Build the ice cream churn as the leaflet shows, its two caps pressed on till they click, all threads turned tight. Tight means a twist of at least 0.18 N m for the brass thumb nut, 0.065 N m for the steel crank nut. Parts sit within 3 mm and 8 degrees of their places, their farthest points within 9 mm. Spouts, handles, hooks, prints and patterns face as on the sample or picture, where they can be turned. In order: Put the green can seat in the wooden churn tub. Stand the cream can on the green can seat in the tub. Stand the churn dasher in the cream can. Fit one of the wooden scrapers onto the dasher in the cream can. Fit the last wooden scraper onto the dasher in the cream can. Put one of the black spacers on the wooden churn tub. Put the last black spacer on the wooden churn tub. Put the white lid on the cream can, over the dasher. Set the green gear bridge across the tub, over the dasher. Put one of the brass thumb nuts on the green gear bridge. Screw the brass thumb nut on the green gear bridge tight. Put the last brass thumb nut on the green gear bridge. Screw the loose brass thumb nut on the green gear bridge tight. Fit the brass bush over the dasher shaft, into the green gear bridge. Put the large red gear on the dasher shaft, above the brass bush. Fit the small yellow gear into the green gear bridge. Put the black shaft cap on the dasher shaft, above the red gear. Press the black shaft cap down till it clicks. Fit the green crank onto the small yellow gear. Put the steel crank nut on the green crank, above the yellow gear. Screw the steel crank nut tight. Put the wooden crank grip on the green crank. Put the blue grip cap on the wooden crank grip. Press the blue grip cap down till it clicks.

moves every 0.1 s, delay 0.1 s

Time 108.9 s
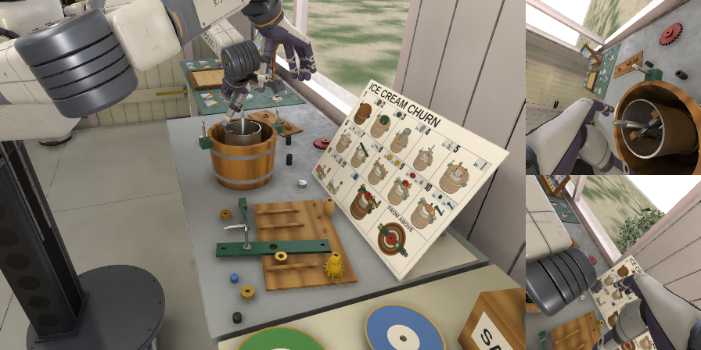C532 R508557435500600500568500574096t515488623i521606624m504606625r487607622l472604602e448525350 L477595479461592510480502402096t515512623i524395625m507394626r490460566l479461560e443527513

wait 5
L493494508500501499500t500483502i500512501m500512500
L486489517500502497500e493479523
L482485532499504495500t500485501i500511500m500511500e486461533
L485487544498504494500t500490500i500509500m500511500e480456538
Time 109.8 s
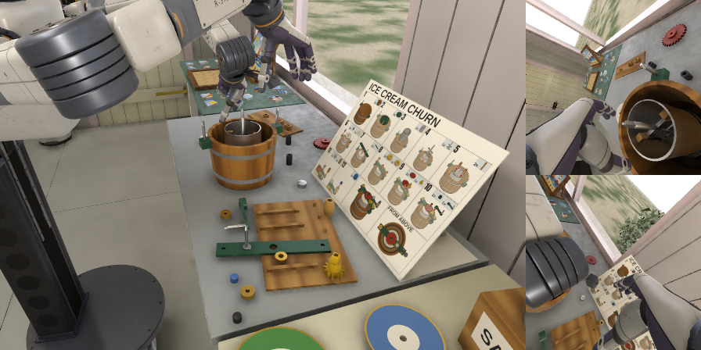C532 R508557435500600500568500574096t515488623i521606624m504606625r487607622l472604602e448525350 L473592485465593511478503403074t515496625i524408626m507406626r490460566l479461560e441520520

L500496554498505493500t500489500i500511500m500511500e480470544
L517508557497505493500t500487500i500510500m500512500e485491543
L532519556497506493500t500490500i500510500m500512500
L540524552497506492500t500491500i500511500m500512500
